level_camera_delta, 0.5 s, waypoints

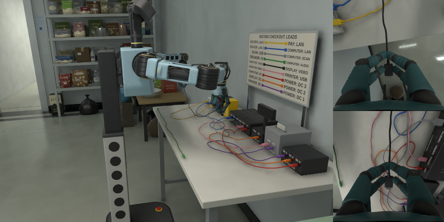R 273 402 1350, -1 100 4, 94 -1 34, 0, tips 19 -2 130, 19 7 132, -19 16 130, -19 -14 130. L 123 407 2057, 0 100 -5, -100 0 -1, 0, tips 18 0 130, 19 -8 132, -19 -15 130, -19 15 130. Base. Camera 560, -1 29 96, 100 3 0

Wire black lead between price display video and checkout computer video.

R507504491501500501500t500530477i500457461m500457468r500542467 L507497492501500501500t500471477i500545461m500541470r500459471 B549421504
